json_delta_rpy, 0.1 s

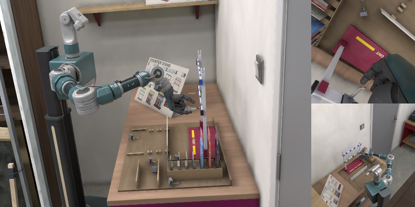R 691 -151 247, 92 24 -32, -33 -1 -95, 21, tips 15 22 124, 15 72 126, 7 44 74, -10 40 66, -21 40 59. Base. Camera 1059 -1730 903, -30 88 -36, 95 29 -8

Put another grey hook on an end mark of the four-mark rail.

{"arm": {"position": {"x": -12.2, "y": -2.4, "z": 2.4}, "rotation": {"roll": -0.1, "pitch": 0.5, "yaw": 0.2}, "grip": 0.21, "thumb": {"thumb_x": -0.1, "thumb_y": 2.2, "thumb_z": 0.0}, "index": {"index_x": 0.0, "index_y": -2.9, "index_z": 0.0}}}
